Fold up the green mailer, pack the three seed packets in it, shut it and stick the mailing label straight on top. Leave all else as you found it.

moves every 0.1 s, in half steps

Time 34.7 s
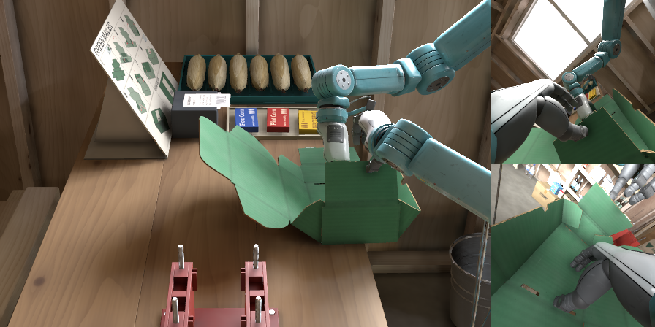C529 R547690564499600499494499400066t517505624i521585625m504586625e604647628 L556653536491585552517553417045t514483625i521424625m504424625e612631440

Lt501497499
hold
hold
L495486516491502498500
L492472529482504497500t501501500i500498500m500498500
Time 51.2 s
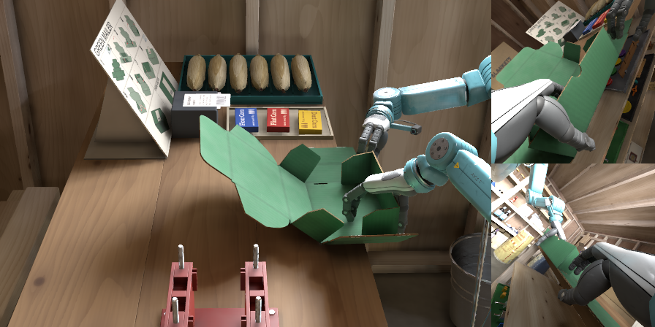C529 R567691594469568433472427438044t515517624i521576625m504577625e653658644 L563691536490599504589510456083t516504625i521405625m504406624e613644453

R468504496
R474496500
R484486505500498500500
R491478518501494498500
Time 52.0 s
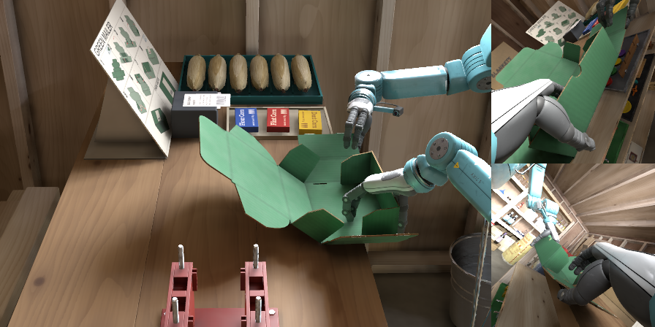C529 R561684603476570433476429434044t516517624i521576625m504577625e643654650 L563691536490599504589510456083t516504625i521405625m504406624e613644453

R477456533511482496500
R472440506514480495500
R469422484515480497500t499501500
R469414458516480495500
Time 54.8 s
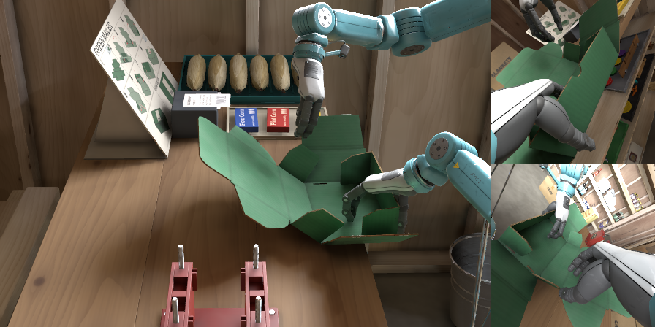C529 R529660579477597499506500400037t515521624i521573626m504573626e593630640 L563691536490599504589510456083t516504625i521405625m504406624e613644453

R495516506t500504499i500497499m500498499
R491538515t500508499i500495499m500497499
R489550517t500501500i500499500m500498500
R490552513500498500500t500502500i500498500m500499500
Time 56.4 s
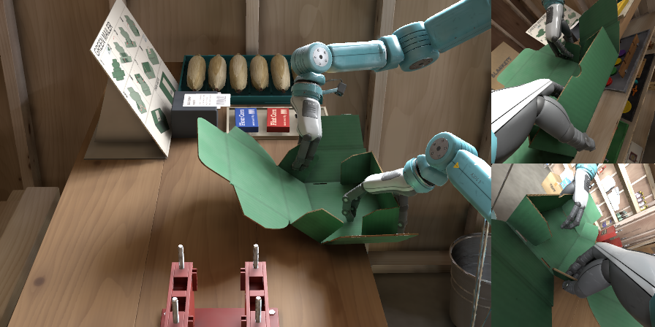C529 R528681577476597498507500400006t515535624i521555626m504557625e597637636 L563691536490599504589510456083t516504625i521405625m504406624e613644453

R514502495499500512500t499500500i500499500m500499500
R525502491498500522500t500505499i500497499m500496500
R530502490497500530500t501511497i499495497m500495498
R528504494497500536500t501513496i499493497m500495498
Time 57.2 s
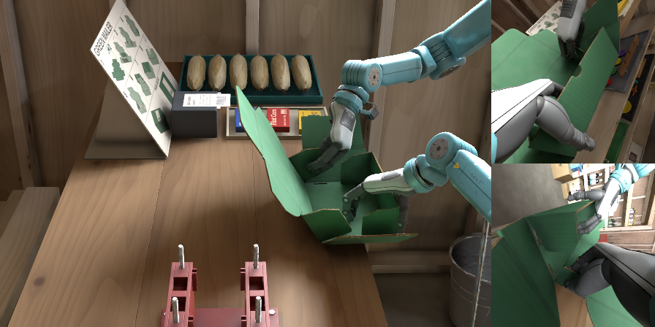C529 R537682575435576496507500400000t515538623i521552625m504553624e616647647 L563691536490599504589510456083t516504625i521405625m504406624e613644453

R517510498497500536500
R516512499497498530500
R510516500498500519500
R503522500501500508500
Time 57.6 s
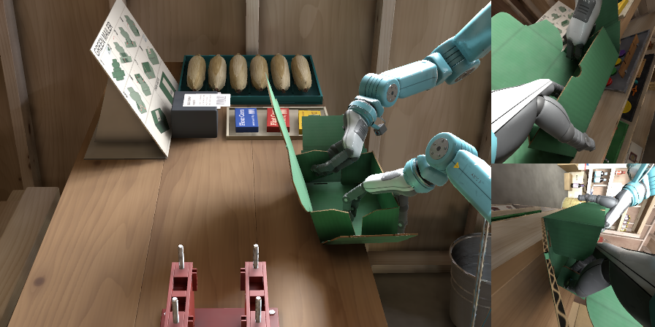C529 R539684575422562494507500400000t514538623i520551625m505552624e625650650 L563691536490599504589510456083t516504625i521405625m504406624e613644453

R500526500
R499532502501500498500
R496532502 Lt500499500i500501500
hold
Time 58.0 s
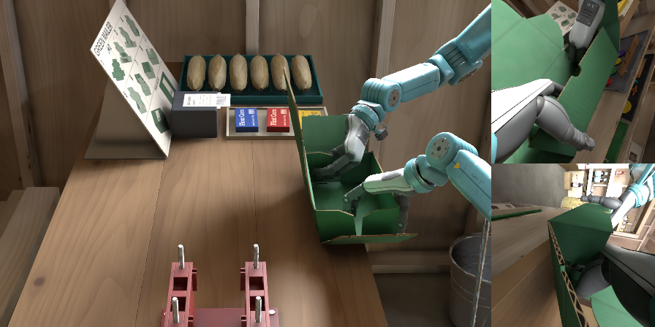C529 R539686575421561494507499400000t513538623i520551625m505552624e626651649 L563691536490599504589510456083t516503625i521404625m504406624e613644453

Lt500498500i500502500m501503501
hold
Lt499500500i500501500
Rt504518494i500488495m500495498
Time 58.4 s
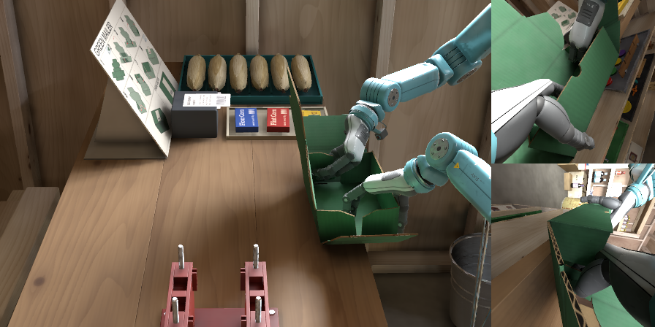C529 R539686575422562494507499400000t513538623i520551625m505552624e626651649 L563691536490599504589510456082t516502625i521405625m504406624e613644453

R495524504t504522491i499485493m500494497
R496526505502500497500t504522491m500494497 Lt500501500
R499528504503500492500
R502530504503500490500t504523490i494487493 Lm500502502
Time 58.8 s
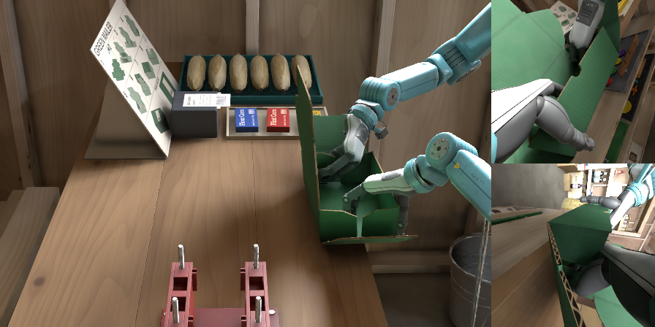C529 R540686575424564494507499400000t514538623i525550625m505551623e625650649 L563691536490599504589510456083t515503625i521405625m504406624e613644453

R503532502503500490500i494488494
R500532503502498491500i497486493
hold
hold
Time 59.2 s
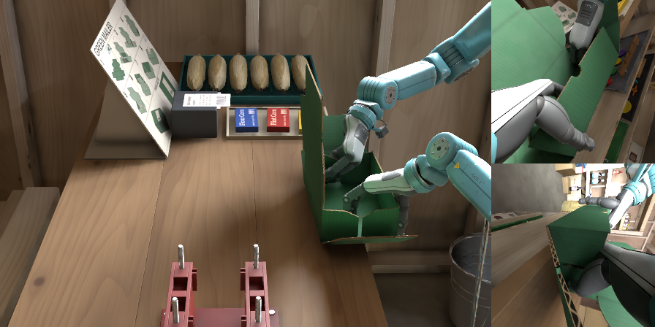C529 R541687575427568494507498400000t511540623i519552625m504552624e624650649 L563691536490599504589510456083t515503625i521405625m504406624e613644453

L502514497
R499526504503500500500 L504494498e487488497
L504468498t500498500m500503501
L503438500499508494500t500493501i500504501m500505500
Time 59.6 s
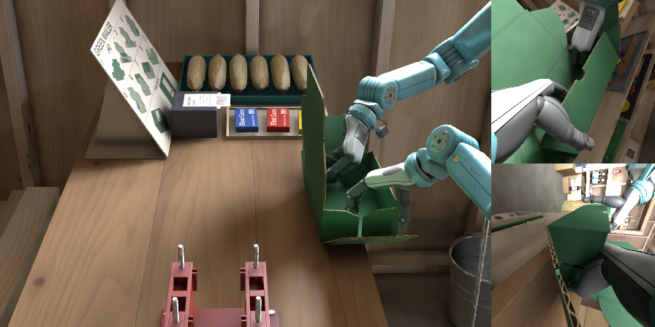C529 R541688575427568494507499400000t511540623i518552625m504552624e624650649 L564686535493600503589508455081t515502625i521406625m504408625e612643452

L502424501498516496500t500486501i500509501m500506500
L497426500498524496500t500500499i500502500m500502500
L497434500498530496500t500501499i500502499m500502500
L495448496498534499500t500501499i500501499
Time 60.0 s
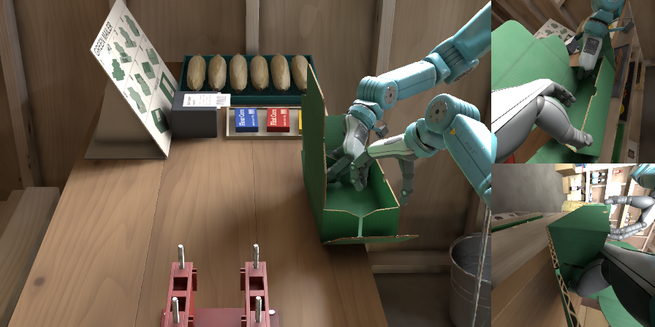C529 R541688575427568494507499400000t511540623i518552625m504552624e624650649 L565671535495600503579506439071t515497625i521411625m504411625e606635449

L491462488499536502500t500497500i500504500m500503500
L485470481500538503500t500496500
L481476473501538506500t500495500i500504500
L479480468501538506500t500487500i500509500m500504500
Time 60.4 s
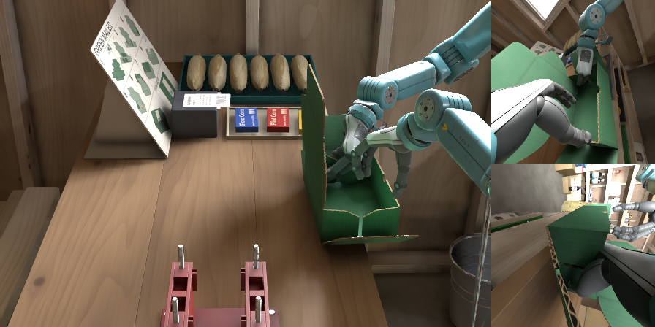C529 R541688575427568494507499400000t511540623i518552625m504552624e624650649 L562665531493600504562507422064t515493625i521415625m504414625e605626442

L478482463501538506500t500497500i500503500
L476484456502538507500t500498500i500502500m500502500
L477486452504538508500t500495500i500505500m500504500
L476488446504538508500t500501500i500501500m501500500
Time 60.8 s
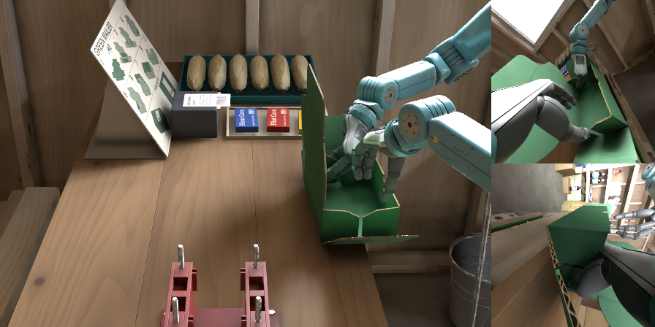C529 R541688575427568494507499400000t511540623i518552625m504552624e624650649 L557661521489599509534512407050t515485625i521422625m504418625e607617435

L475488438504538508500t500495500i500504500m500502500
L476488426505536509500t500499500i500501500m500502500
L480492414508532509500t500497500i500502500m500501500
L488498405515522504500t500492499i500506499m500504500
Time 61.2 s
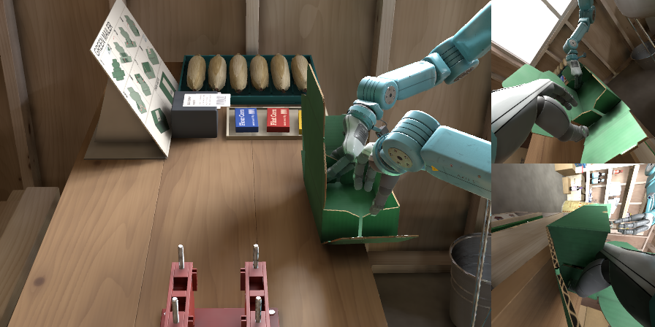C529 R541688575427568494507499400000t511540623i518552625m504552624e624650649 L553659505485597517510519402047t515483625i521424625m504420625e613613429

L495504398520514500500t500499500i500501500
L501514394525508494500i500498500
L503518398529506489500e527504488
L501518423523504490500e511504496
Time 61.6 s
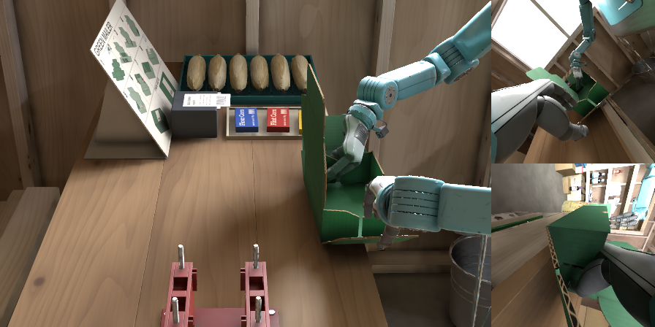C529 R541688575427568494507499400000t511540623i518552625m504552624e624650649 L554660486490594534506534406044t515482625i521424625m504423625e622614424

L498512450515502494500
L499508479506502495500
hold
hold
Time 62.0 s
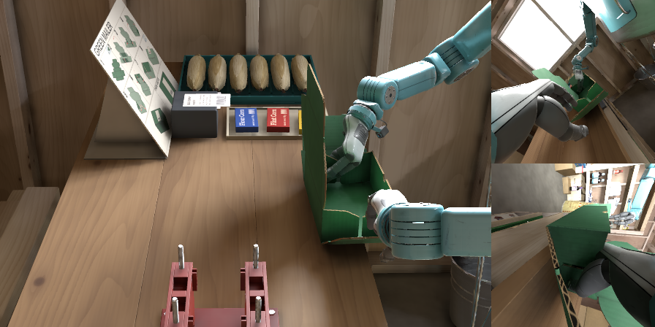C529 R541688575427568494507499400000t511540623i518552625m504552624e624650649 L554662479494591540506541409044t515482625i521423625m504423625e622614425

L497500500500500500500
hold
L497502500
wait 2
L499502502
L499504502
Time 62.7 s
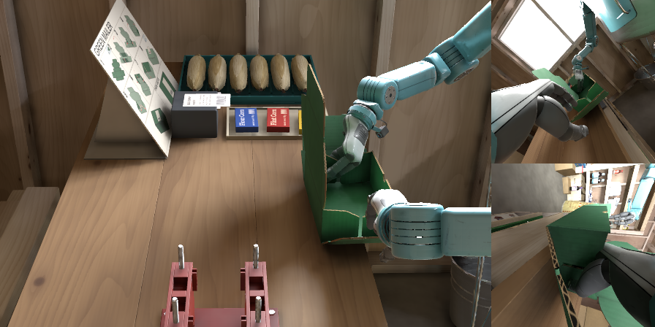C529 R541688575427568494507499400000t511540623i518552625m504552624e624650649 L554662479494591540506541409044t515482625i521423625m504423625e622614425

hold
hold
hold
Ri501483493m500493497 L500514490507500501500t500501500
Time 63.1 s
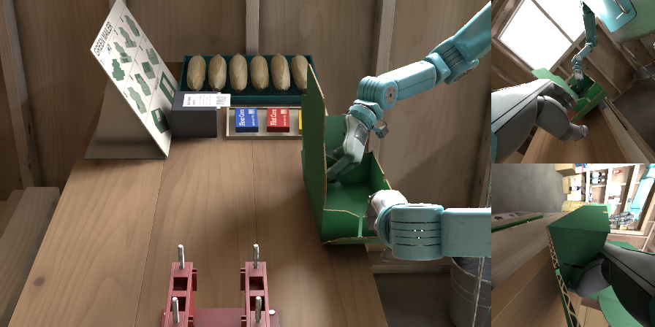C529 R541688575427568494507499400000t511540623i519552625m504552624e624650649 L554662479494591541506541409044t515482625i521423625m504423625e622615425

Rt506522490i501483492 L502530481514498501500i500499500m500499500
L503554480520498500500
L501566488522498502500t500503500i500498500m500498500
L498556519
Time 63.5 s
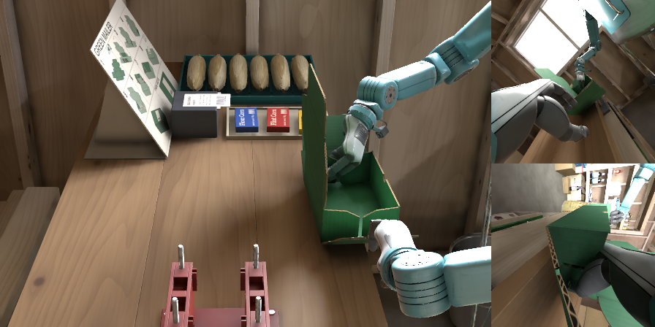C529 R541688575427568494507499400000t512539623i521552625m504551624e624650649 L555673477492584553507554416048t515484625i521422625m504422625e622621427

L493530545t500503500i500498500m500498500
L489492557496500499500
L490468563490500497500t500502500i500498500m500495501e491480493
L488464571475502496500i500498500m500492502
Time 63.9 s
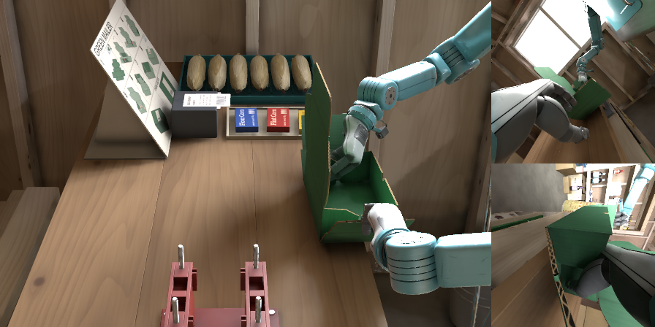C529 R540688575427568494507499400000t512539623i521552625m504551624e624650649 L553668487492586551507551415050t515487625i521420625m505423624e621622428

L486472577464502495500t500502500i500498500m499491502
L483490581458500495500t500503500i500497500m499492502
L477492578458498498500
R499522504 L482492572460498502500t500503500i500497500m500497500
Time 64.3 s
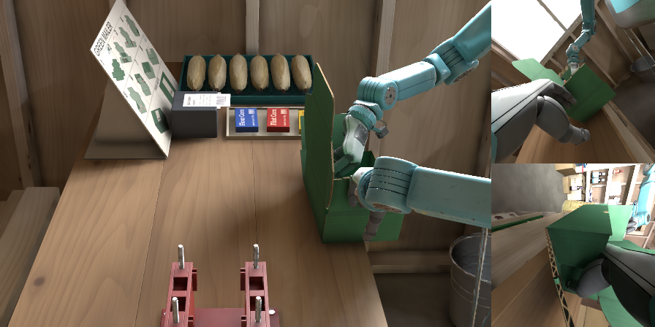C529 R540688575427568494507499400000t512540622i521552625m504551624e624650649 L550665502493597525507525404059t515489625i521417625m504414626e613617430

L487498573465498506500t500503500i500497500
L489502573474498510500m500498499
L492504569483498512500t500502500i500498500e462492529
L495508562492498514500
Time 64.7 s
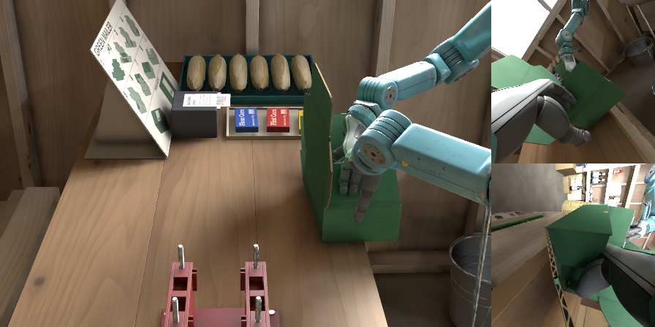C529 R540688575427568494507499400000t512539622i521552625m504551624e624650649 L548666515487599509507510401062t515492625i521416625m504414625e603615437

L498512554497498518500t501500500i500499500m500498500
L500524543498498522500m500501500
L501536531498498526500t500498499i500498500m500502500
L501546518494498531500t500499500i500501500m500501500
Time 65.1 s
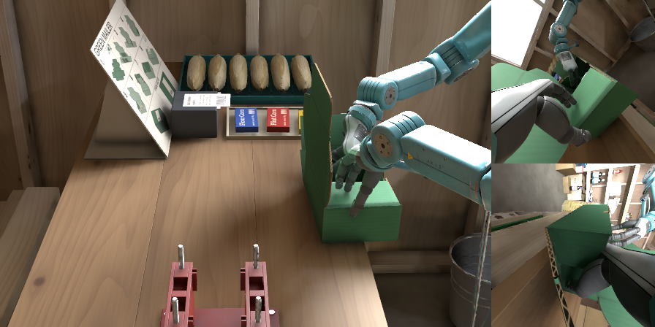C529 R540688575427568494507499400000t512539622i521552625m504551624e624650649 L547670524469595506508509401060t515491624i521418625m504414625e602617439

L500550513490498533500t500493500i500507500m500502500
L498548506490498530500t500486499i500511499m500505499
L496542499488498526500t501484499i500512499m500506500
L494534495483500522500i500509499m500505500
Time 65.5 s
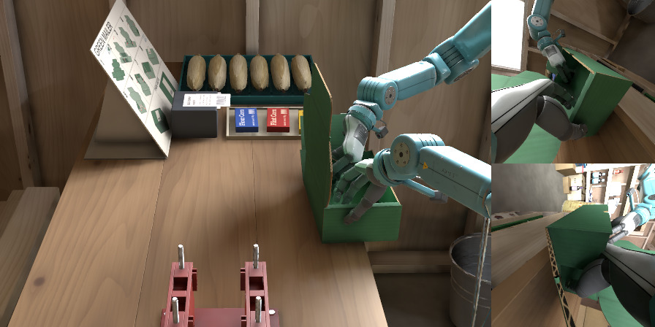C529 R540688575427568494507499400000t512539622i521552625m504551624e624650649 L547678526451587500507504400042t516479624i521427624m504418625e605624441

L492526494478500521500t500496499i500505500m500505500
L492520494480500520500t500495499i500506500m500506500
L492516491484500518500t500494499i500506500m500506500
L493514489489500514500t500493499i500507499m500505500
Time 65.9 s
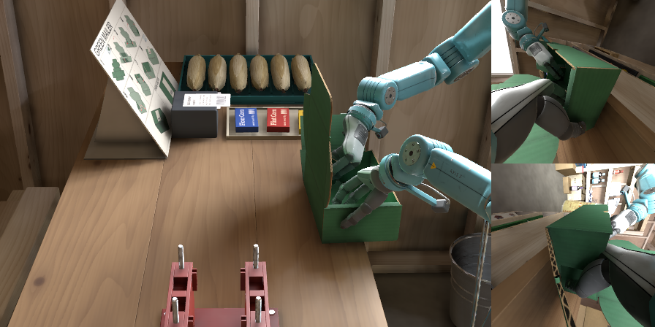C529 R540688575427568494507499400000t512539622i521552625m504551624e624650649 L545681524438578489507491401029t516474623i521433625m504426625e606628443

L493510489492500514500t500491499i500507499m500505500
L492508491494502511500t500492498i500508498m500505499
L493506492495502509500t500491498i500508498m500505499
L493506492497500510500t500491498i500509498m500504499
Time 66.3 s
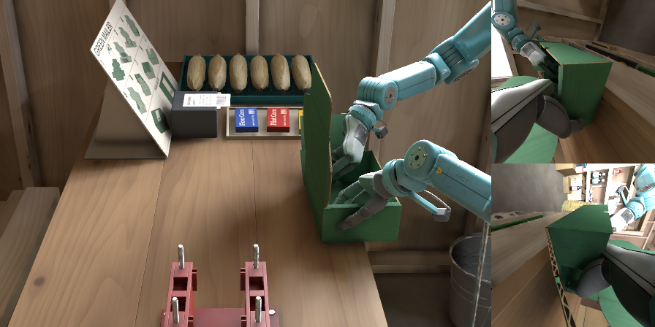C529 R540688575427568494507499400000t512539622i521552625m504551624e624650649 L545682523432572486507488401016t516467622i521439623m504432624e608630442

L495504494500500513500t500492498m500504499
L495502494506500512500t500492498i499508498
L495500494510500513500t501492498i499507498m500503500
L496498492513502513500t500496499i500505499
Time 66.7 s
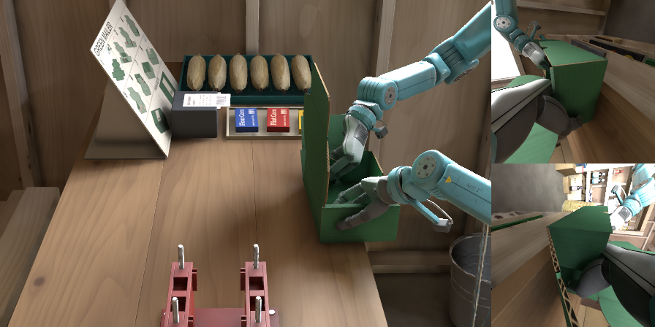C529 R540688575427568494507499400000t512539622i521552625m504551624e624650649 L544682522425566490508494401009t516462621i521442624m504436623e612633441

L496498492516502512500t500499501m500501501
L496496492517500511500t500497499i500508498m500501500
L498498493516500505500t501494499i499510497m500502500
L496498495513500503500t501492497i499512496m500503499
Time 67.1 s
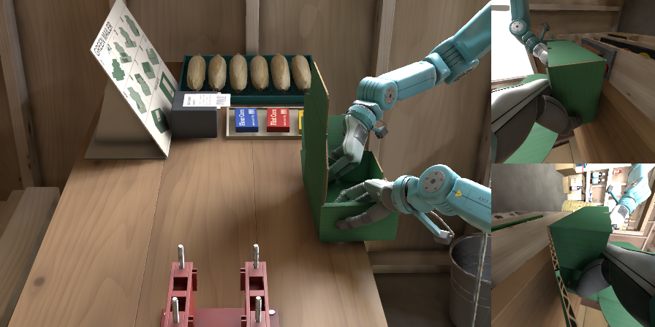C529 R540688575427568494507499400000t512539622i521552625m504551624e624650649 L544681521422562498507505400007t516461622i522441624m504437624e618635439

L495496494513500503500t501490496i499514495m500503499
L496496495512498501500t502489495i499515494m500503499
L496498495510498500500t502488495i498516493m500504499
R499518502 L498498496510500500500t502485494i498519492m500506498
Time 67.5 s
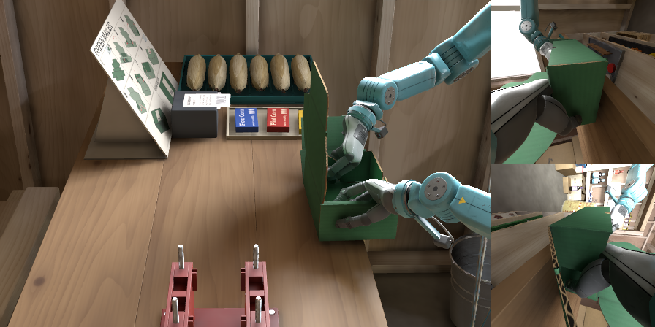C529 R540688575427568494507499400000t512539622i521552625m504551624e624650649 L544680521421561503507514401005t515460621i522442624m504439623e621636438

R499516502 Lm500506498
R499514502 L497502498493500499500m500506498
L496508499481500498500t502484494
L497514500473500499500
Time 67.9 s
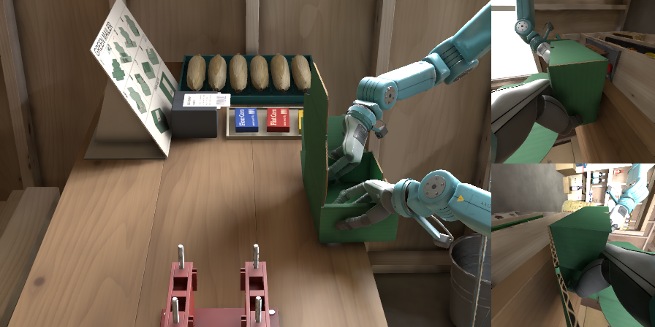C529 R540688575427568494507499400000t512539622i521552625m504551624e624650649 L543681521421562499507508401004t517461622i526444625m504441623e620636438

L499520502468500498500
L499524502477500497500
L498530499488500496500t501482492i494518492m500502499
L498538496494498495500
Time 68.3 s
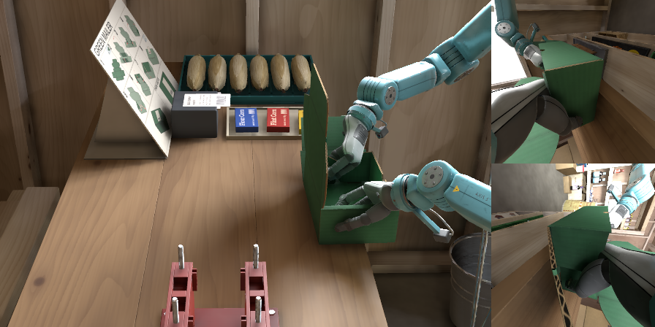C529 R540688575427568495506499400000t512539622i521552625m504551624e624650649 L544683521421561492507495400004t513463622i519445624m504443622e616635440

L496542495t503479492i498514494
L494538495
L495534494497500498500
L495522494
